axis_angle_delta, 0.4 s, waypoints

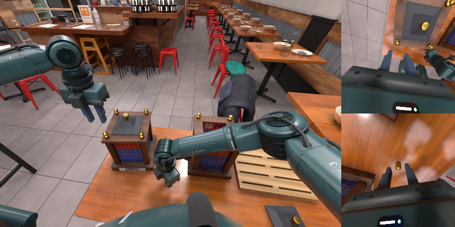R 357 72 45, -1 -1 -100, -74 -67 1, 36. L 398 307 318, 0 0 -100, 7 -100 0, 32. Base. Camera 112 14 635, 74 13 -66, 17 -99 0

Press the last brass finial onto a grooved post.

right position: 0.0 0.0 -2.7; rotation: 0.42 -0.30 0.86 0.1
left position: 0.0 0.0 0.0
base: 0.0 0.0 0.0
